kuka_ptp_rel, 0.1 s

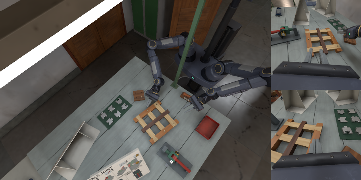R joints 14 76 54 83 50 -45 72, 685 16 100, 74 24 -63, 31 -95 0, 0. L joints 63 28 56 128 21 -18 111, 507 247 181, 79 -21 -57, -26 -97 0, 24. Torso joints 575. Base. Camera 953 365 1251, -21 -41 -89, -80 60 -8

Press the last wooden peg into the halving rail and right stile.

R: PTP_REL {A1 2.53, A2 -1.60, A3 0.18, A4 3.82, A5 -1.46, A6 -1.20, A7 2.52}
R: GRIP(20.4)
